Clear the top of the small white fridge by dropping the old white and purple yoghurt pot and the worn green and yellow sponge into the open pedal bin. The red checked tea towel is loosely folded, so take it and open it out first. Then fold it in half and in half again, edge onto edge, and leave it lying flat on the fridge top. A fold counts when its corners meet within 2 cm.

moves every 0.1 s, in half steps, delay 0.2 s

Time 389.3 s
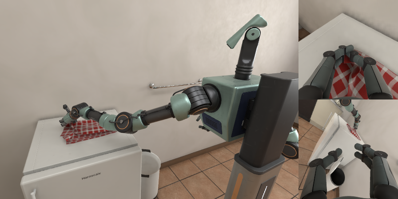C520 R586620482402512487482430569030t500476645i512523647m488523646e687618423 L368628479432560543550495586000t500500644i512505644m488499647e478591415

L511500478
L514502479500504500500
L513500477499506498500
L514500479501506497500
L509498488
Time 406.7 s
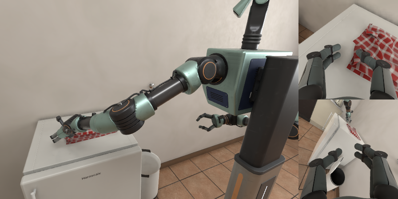C520 R586620482402512487482430569030t500476645i512523647m488523646e680590422 L383625440439560551556487582046t500532645i512470647m488469647e483559375

L501492511499498498500t500506500i500493500m500494500
L498484538501496497500t500514500i500486500m500486500
L494478560504496495500t500522500i500478500m500478500
L494478569506496494500t500525500i500474500m500474500
L494482565506496494500t500521500i500476499m500476499
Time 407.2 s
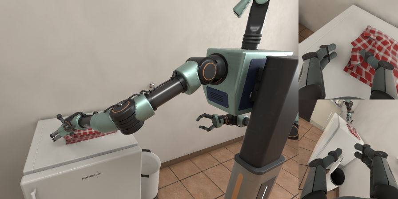C520 R586620481402512487482430569030t500476645i512523647m488523646e680590422 L382623447439561551554485583073t500546646i512456647m488456647e483561380

L494486557506494494500t500513500i500485499
L494490553504494495500t500510499
L495494550504496495500
L497498545503498496500t500503500m500499500
L498504542503498496500t500500501
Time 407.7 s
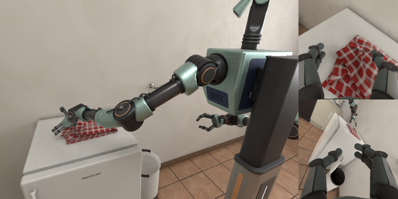C520 R586620482402512487482430569030t500476645i512523647m488523646e680590422 L380620463440562551550479584119t500569645i512433647m488432646e482567394

L496508539504496498500t500499500
L497512536504496498500t500499500
L499510528503498496500
L501504515
L502500504500498500500
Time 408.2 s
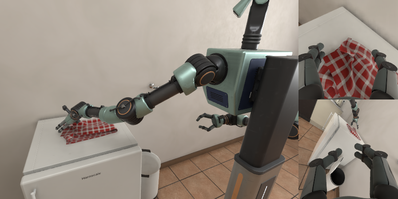C520 R586620482402512487482430569030t500476645i512523647m488523646e680590422 L379623473441562552547475584120t500569646i512433647m488432646e482568408

hold
hold
hold
L506502499
L510510497
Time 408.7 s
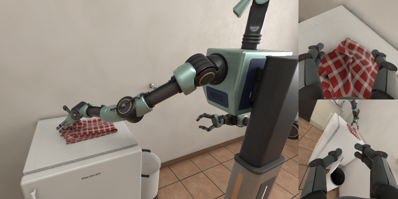C520 R586620482402512487482430569030t500476645i512523647m488523646e680590422 L378624473441563551547475585120t500569646i512433647m488432646e482568409

L510512497
L508510498
L506508499
L504508500
L504506500
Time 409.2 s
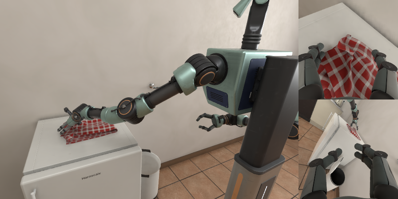C520 R586620482402512487482430569030t500476645i512523647m488523646e680590422 L380627473441563551547475585120t500569646i512433647m488432646e483569408

L504504500
L504502498
L501500497
L502500495
L504500491
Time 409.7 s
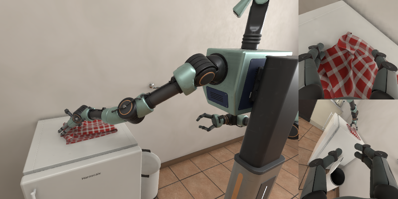C520 R586620482402512487482430569030t500476645i512523647m488523646e680590422 L380629473441562551547475585120t500569646i512433647m488432646e483570410

L507500487
L508500485
L509500484
L509500484m500498500
L510500481
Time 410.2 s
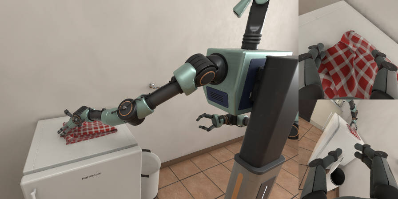C520 R586620482402512487482430569030t500476645i512523647m488523646e679590422 L381629470441562551547475585119t500569646i512433647m488433647e484570406

L510500481
L509500486m500497499
hold
hold
Lm500496499
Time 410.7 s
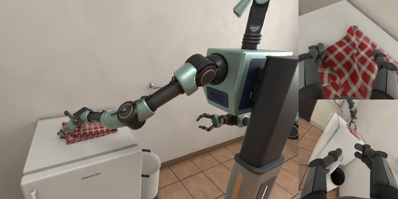C520 R586620482402512487482430569030t500476645i512523647m488523646e679590422 L382629467441562551547475585119t500569646i512433647m488433647e484571401

hold
L507500492
L508500485
L510500481m500497499
L510500481
L511500483
L511500483
